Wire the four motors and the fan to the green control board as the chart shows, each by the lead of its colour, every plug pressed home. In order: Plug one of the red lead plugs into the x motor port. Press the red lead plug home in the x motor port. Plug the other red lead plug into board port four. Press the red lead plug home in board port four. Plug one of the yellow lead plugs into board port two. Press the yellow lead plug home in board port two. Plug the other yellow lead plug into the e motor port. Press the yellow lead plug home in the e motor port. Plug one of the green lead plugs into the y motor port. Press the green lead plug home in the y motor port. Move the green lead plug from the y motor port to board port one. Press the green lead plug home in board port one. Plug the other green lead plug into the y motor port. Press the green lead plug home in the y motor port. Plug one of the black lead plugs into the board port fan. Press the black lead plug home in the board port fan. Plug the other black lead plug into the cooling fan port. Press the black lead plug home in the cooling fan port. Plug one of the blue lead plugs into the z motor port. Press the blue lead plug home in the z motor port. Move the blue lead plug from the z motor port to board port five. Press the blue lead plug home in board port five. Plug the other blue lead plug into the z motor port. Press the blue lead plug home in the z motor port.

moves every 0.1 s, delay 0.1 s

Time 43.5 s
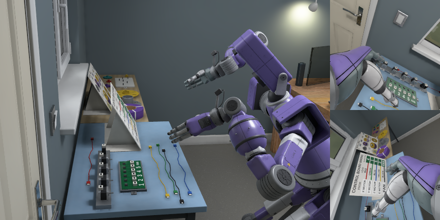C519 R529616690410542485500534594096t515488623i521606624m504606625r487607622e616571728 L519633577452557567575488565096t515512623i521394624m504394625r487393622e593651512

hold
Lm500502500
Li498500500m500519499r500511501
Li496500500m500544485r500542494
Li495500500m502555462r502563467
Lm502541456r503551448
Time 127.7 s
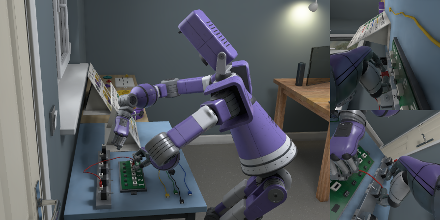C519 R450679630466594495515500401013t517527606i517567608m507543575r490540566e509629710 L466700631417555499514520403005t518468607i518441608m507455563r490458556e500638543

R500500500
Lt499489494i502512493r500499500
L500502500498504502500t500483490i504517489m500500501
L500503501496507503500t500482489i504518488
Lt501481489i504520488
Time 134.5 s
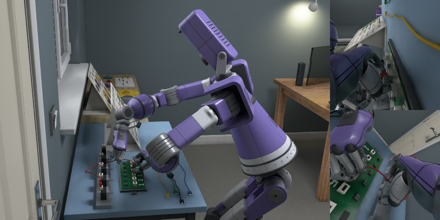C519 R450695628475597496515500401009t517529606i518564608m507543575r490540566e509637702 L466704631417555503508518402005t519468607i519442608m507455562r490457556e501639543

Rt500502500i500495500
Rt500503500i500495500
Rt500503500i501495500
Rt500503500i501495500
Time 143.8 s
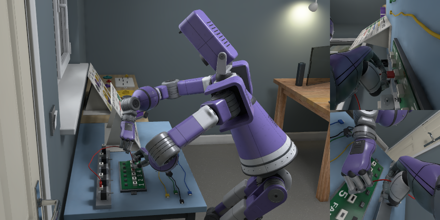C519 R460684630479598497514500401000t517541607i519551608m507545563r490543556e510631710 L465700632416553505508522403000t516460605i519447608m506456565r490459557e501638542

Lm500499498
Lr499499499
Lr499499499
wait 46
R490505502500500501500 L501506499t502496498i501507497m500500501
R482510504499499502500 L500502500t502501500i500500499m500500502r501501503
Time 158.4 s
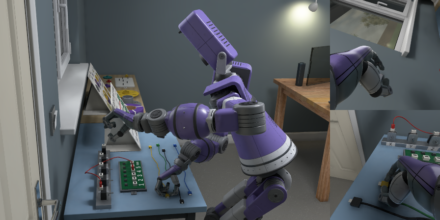C519 R507713585503586449400500493004t519532606i519559608m506543569r490540561e568688675 L450628552422562497544552427014t517473606i517433608m506456574r490460566e566596511

R501498501
R500494500m500500497r500501497
R500489500t500505497i501493496m500500497
R500486500t500503499i500495498m500500497r500501498e492499500
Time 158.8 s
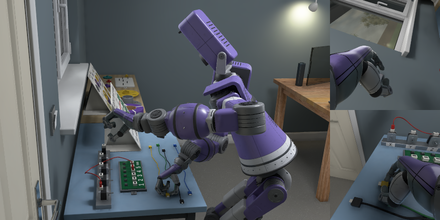C519 R507712585504586449400500493004t518533606i519560608m506544566r490541559e568688675 L450628552422562497544552427014t517473606i517433608m506456574r490460566e566596511

R500483500m500501498r500501499e484498503
R500486500r500501499e484497504
Rt500503498
R500498500
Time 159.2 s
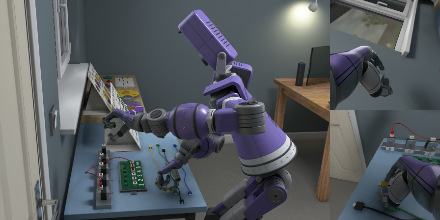C519 R507706585503586449400500493004t518532607i518559608m506544563r490542557e564688676 L450628552422562497544552427014t517473606i517433608m506456574r490460566e566596511

hold
hold
R498492500500496506500t500506497i501493496m500500501
R497483500499492512500t500508496i502491495
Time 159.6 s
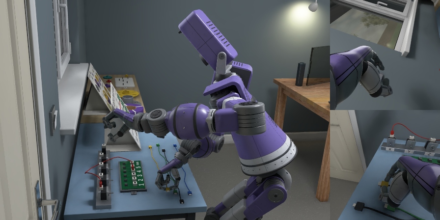C519 R507705585503586449400500493004t518533606i518559608m506544563r490542556e563687676 L450628552422562497544552427014t517473606i517433608m506456574r490460566e566596511

R498477500499490515500m500501500r500501500
R498477500499490515500t500509496i502490495
R498477500500490516500r500501499
R498477501500490516500e485496515
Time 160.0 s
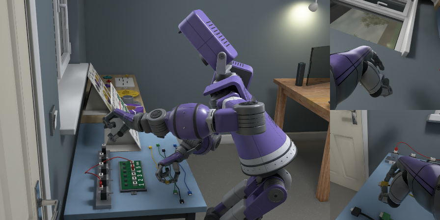C519 R506696585492586449405478479005t518533606i519559608m506545563r490543556e560687681 L450628552422562497544552427014t517473606i517433608m506456574r490460566e566596511

R498477501500490516500e484495516
R497478502501490516500e484494515
R497478502501490517500e485494514
R498479502501491517500e485493513
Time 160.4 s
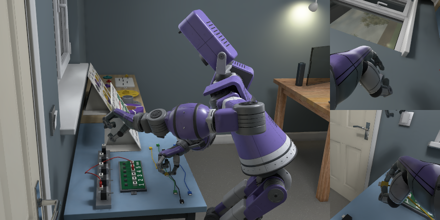C519 R504686586479583448416458465005t518533607i518559608m506545563r490543555e554685687 L450628552422562497544552427014t517473606i517433608m506456574r490460566e566596511

R497480502502491517500
R497480502503492517500
R497481503503492517500
R497483503503492517500
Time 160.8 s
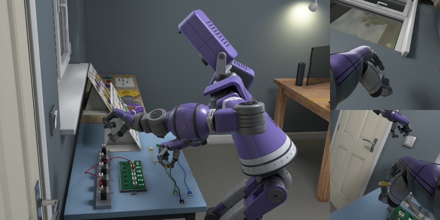C519 R503678587465578449434441454005t518533607i518559608m506545563r490543555e548682692 L450628552422562497544552427014t517473606i517433608m506456574r490460566e566596511

R496486504504492517500
R495487504505493517500
R495490505506493516500
R495493506507493516500e483485514
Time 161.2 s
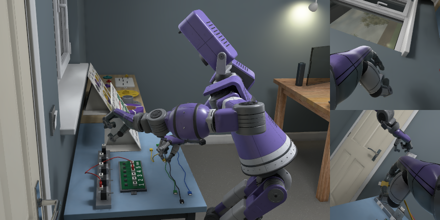C519 R500672589453572449455431443005t518533607i518559608m506545563r490543555e543678698 L450628552422562497544552427014t517473606i517433608m506456574r490460566e566596511

R494497508508494516500e484485516
R493500508509494516500e485485515
R492505509510494516500e487486515
R491508510511495515500e488485515
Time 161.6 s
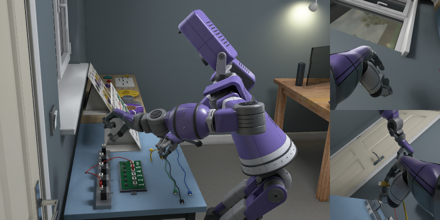C519 R498670591443567453474431433005t518533607i518559608m506545563r490543555e537672704 L450628552422562497544552427014t517473606i517433608m506456574r490460566e566596511

R491512511511495514500e490485515
R491514512512495513500
R489518514513495513500
R488520515513495513500
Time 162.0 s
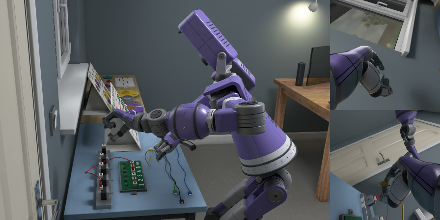C519 R494675596433562459493439421005t518533607i518559608m506545563r490543555e532666710 L450628552422562497544552427014t517473606i517433608m506456574r490460566e566596511

R488523515513495512500
R487524516514495512500
R485526517514494512500
R483528518515494511500
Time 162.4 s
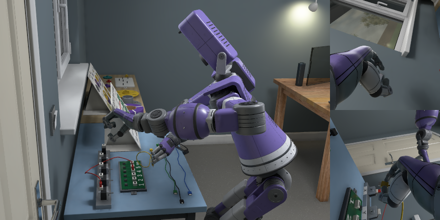C519 R488685604424555466510459409005t518533607i518559608m506545563r490543555e530661716 L450628552422562497544552427014t517473606i517433608m506456574r490460566e566596511

R479530518515494510500
R475530516514494510500t501510496i502489494m500500499e490486502
R471525510510496507500t501509496i502490494e490491497
R471517503505498504500e491495491
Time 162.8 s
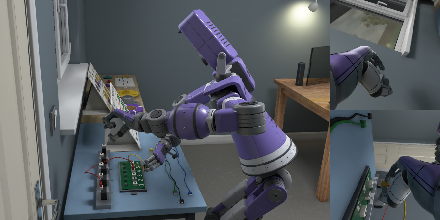C519 R480695611419551470521478405005t518533607i518559608m506545563r490543555e527655719 L450628552422562497544552427014t517473606i517433608m506456574r490460566e566596511

R474509498502499501500t501510495i502489494e492498489
R480504496t500509496i501490495e495500491
R489502497499500499500e497501494
Ri502490494e499500498
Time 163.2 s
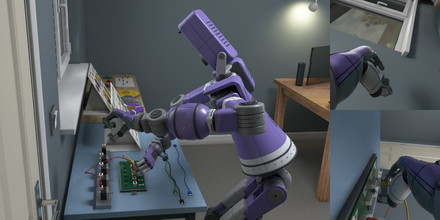C519 R469700611418550471524484404005t519532607i518559608m506545562r490543555e524654715 L450628552422562497544552427014t517473606i517433608m506456574r490460566e566596511

R500500500
hold
R500500499501501500500
R501501499502503500500
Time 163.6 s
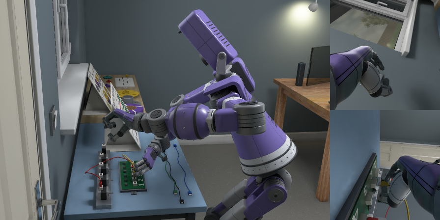C519 R469700611418550471524483404005t518532607i518559608m506545562r490543555e524654715 L450628552422562497544552427014t517473606i517433608m506456574r490460566e566596511

R501502498503504500500
R501502499503503500500
R500503500
hold
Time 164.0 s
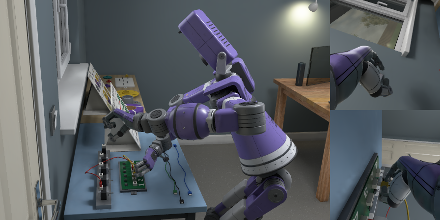C519 R469701611417551476520487403005t518532607i519559608m506545562r490543555e522653713 L450628552422562497544552427014t517473606i517433608m506456574r490460566e566596511

R500503500 L500500500
R500503500
hold
Rt501511495i502488493
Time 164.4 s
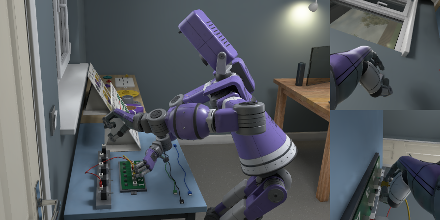C519 R469702611417551476520487403005t518533607i518559608m506545562r490543555e522654713 L450628552422562497544552427014t517473606i517433608m506456574r490460566e566596511

Rt502513494i503486492
Rt502515492i503485490
Rt503517491i504483489
Rt503520489i504481487
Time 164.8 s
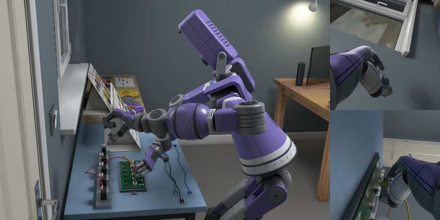C519 R469702611417551476520487403005t518532607i518559608m506545562r490543555e522654713 L450628552422562497544552427014t517473606i517433608m506456574r490460566e566596511

R500503500
R500504500
R500506500
R501507500
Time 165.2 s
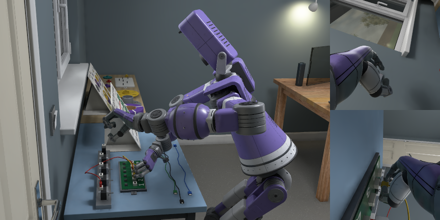C519 R469702611417551476520487403005t518533607i519559608m506545562r490543555e523654713 L450628552422562497544552427014t517473606i517433608m506456574r490460566e566596511

R501507499
R502507499
R502507499
hold
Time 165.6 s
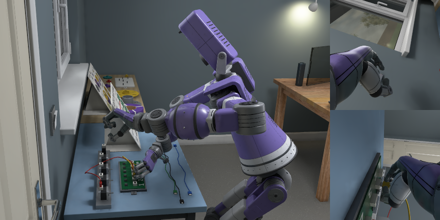C519 R469703610417551476520487403004t515533606i519559608m506545562r490543555e523655712 L450628552422562497544552427014t517473606i517433608m506456574r490460566e566596511

hold
hold
hold
hold
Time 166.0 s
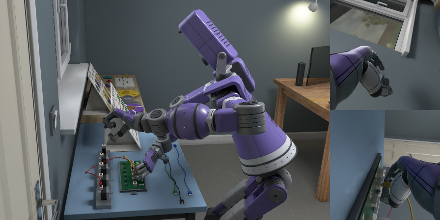C519 R469704610417551476520487403004t515533606i519559608m506545562r490543555e523655712 L450628552422562497544552427014t517473606i517433608m506456574r490460566e566596511

hold
Rt507519489
R500504499499500499500t507521488i504480486
R500504500495497499500i504480485
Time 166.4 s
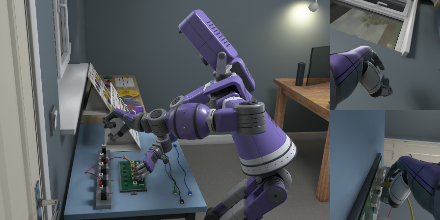C519 R469704611417551476520487403004t515533606i519559608m506545562r490543555e523655712 L450628552422562497544552427014t517473606i517433608m506456574r490460566e566596511

R500504500493495499500t507521488
R501504500494497499500
R501504499498499499500
R501504497504500500500
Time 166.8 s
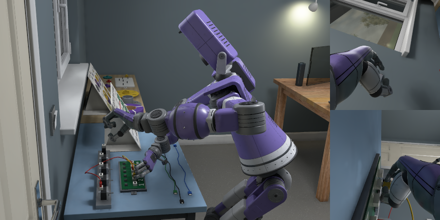C519 R469704611419549469523479405005t516533607i518559608m506545562r490543555e528660714 L450628552422562497544552427014t517473606i517433608m506456574r490460566e566596511

R501504497509500501500
R501504497510499502500
R501504497508499501500
R501505498502500500500
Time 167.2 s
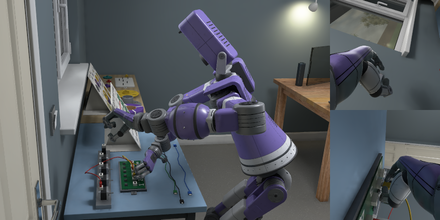C519 R469704611418551474524490403005t517532607i518559608m506545562r490543555e522653713 L450628552422562497544552427014t517473606i517433608m506456574r490460566e566596511

R501505499497500499500
R502505499496500498500t506522487i505481487
R502505499497500499500
hold
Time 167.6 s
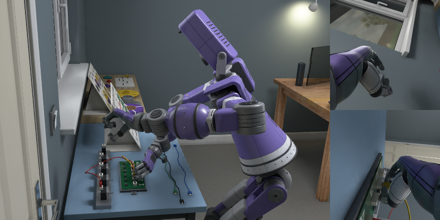C519 R469704611418551474523488404005t518532607i518558607m506545562r490543555e522653713 L450628552422562497544552427014t517473606i517433608m506456574r490460566e566596511

hold
R501502499t504521488i504483489
R500501500t502510496i502492496
Rt500499500i500499500
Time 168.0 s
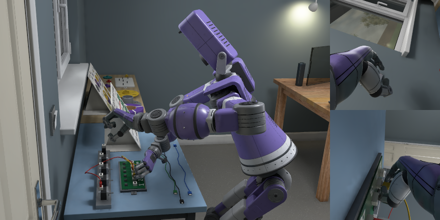C519 R469704611418551473524487404005t519532607i518558607m506545562r490543555e523654713 L450628552422562497544552427014t517473606i517433608m506456574r490460566e566596511

Ri500501500
Rt500498500i499502500
Rt500497500i500503499
R500500499t500495501i500504499
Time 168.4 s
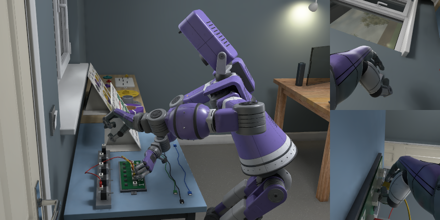C519 R469704611418551473524487404008t519530607i518560608m506545562r490543555e523654713 L450628552422562497544552427014t517473606i517433608m506456574r490460566e566596511

R500499499i500503500
R500494500499500500500t500497500
R499489500498500499500t500500499
R498486500497500499500t499502499i499501500m500499505r500498504
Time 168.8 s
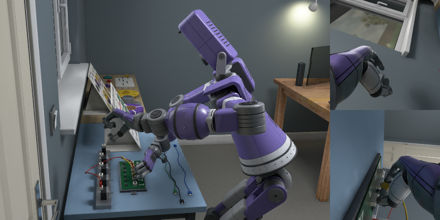C519 R469702610418551472524486404014t519526608i518563607m506545562r490543555e523654713 L450628552422562497544552427014t517473606i517433608m506456574r490460566e566596511

R498487499t499503499m500499506r500499505
R499492499i500501500m500500506r500499505
Rm500500506r500499505
Rm500499505r500499505
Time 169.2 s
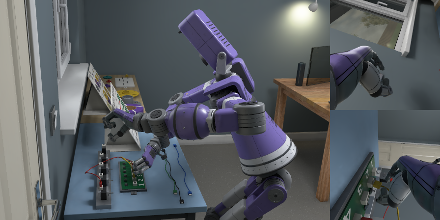C519 R468698610419551471523484404011t518528607i518564607m506545569r490542561e522652714 L450628552422562497544552427014t517473606i517433608m506456574r490460566e566596511

Rm500499504r500499504
Rt499503500i500498501m500500503r500499503
R497501504t499505500i500496501
R495501507i500495500m500500501
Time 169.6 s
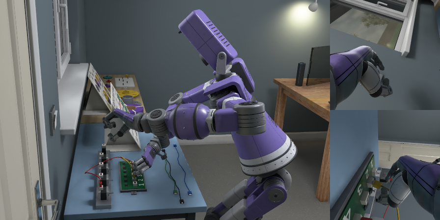C519 R468698610419551471524484404010t518529607i518564608m506544574r490541565e522652714 L450628552422562497544552427014t517473606i517433608m506456574r490460566e566596511

Rt500503500i500494500
Ri501494500
Rt501502500i501495500
Rt500502500i501494500
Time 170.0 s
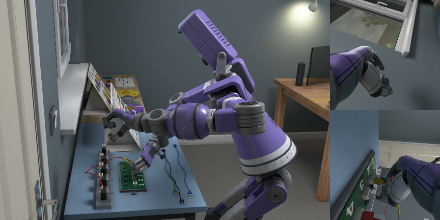C519 R467698612419551471524484404002t517534607i518558608m506544574r490540566e522652715 L450628552422562497544552427014t517473606i517433608m506456574r490460566e566596511

R501501499t500503500i500495500
R502502497t500503500i501495499
R503503496t500504500i501495498
R504504496i501495498
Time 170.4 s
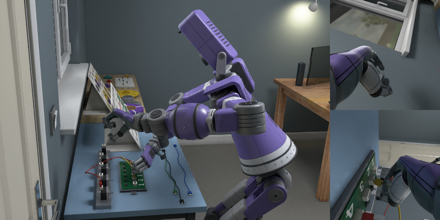C519 R467699612419551471523484404000t517536607i519552609m506544574r490540566e522652715 L450628552422562497544552427014t517473606i517433608m506456574r490460566e566596511

R503506498t500505499
R502507499t501502498i500498498
R502510500t502504497i501495497m500500498r500500498
R502512500t502506496i501493495m500500497r500500497
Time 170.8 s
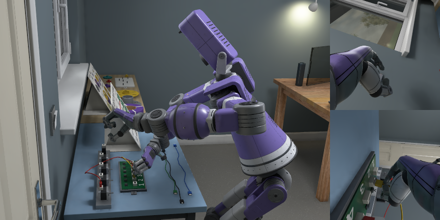C519 R468699610418550471524483404000t516538607i519552608m506544574r490540566e523653714 L450628552422562497544552427014t517473606i517433608m506456574r490460566e566596511

R502513500500500499500t502507497i501492496m500500497
R501512501m500500497r500500497
R501512502m500500497r500500497
Ri501493497m500500497
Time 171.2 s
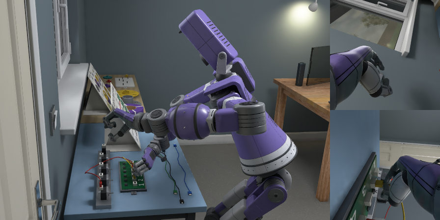C519 R468700610418550471524483404000t516539605i520551607m507544571r490540563e523655713 L450628552422562497544552427014t517473606i517433608m506456574r490460566e566596511

Rm500500497r500500497
Rm500500497
Rm500500497r500501497
Rm500500497
Rm500500497r500501498
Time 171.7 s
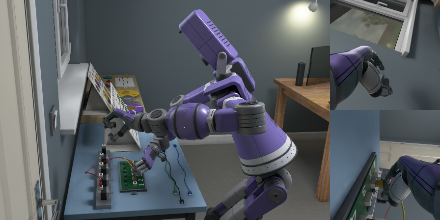C519 R468700610419550471524483404000t516539605i520551607m507544567r490540559e523654714 L450628552422562497544552427014t517473606i517433608m506456574r490460566e566596511

Rm500501498r500501498
R501511502t502505498r500501499 L499501502501500499500
R500507501t501501499i500499498m500500502r500500502 L498506513502502498500
R500502500t501493500i499508500m500499507r500499505 L497512526504503496500
